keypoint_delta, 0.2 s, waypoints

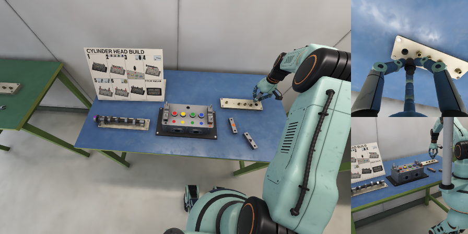R 480 670 501, 0 100 -1, -97 0 23, 19, tips 0 -16 146, 16 9 146, -15 9 146. Base. Camera 736, 0 87 49, 100 0 0

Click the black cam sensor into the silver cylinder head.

R454484515486500502514500494t500516492i480488488m520488488 B500500500
